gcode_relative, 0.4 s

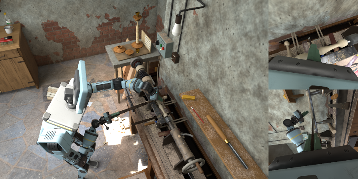R 397 170 1001, 83 55 10, 9 4 -99, 7. L 750 307 1083, 65 9 -76, -4 -99 -15, 0. Base. Camera 711 -892 2450, -11 68 -72, 99 15 -1

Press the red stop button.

T1 G91 G1 X-0.3 Y6.4 Z1.9 A-0.6 B1.1 C-0.1 S0.0
T2 G91 G1 X-0.5 Y2.4 Z-0.1 A0.0 B0.0 C0.0 S0.4
